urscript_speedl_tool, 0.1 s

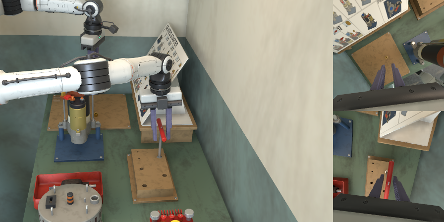R 31 729 1195, 8 100 1, 98 -8 16, 33. L -239 654 1496, -1 100 0, -21 0 -98, 23. Base. Camera 846, 3 47 88, 100 -7 0

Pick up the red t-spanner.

speedl(in_tool([0.000, 0.000, 0.000, 0.00, 0.00, 0.00]), a=5) # right
rq_move(188) # right
speedl(in_tool([0.008, -0.020, 0.169, -0.03, -0.01, -1.76]), a=5) # left
rq_move(207) # left
set_base([0.000, 0.000, 0.00])
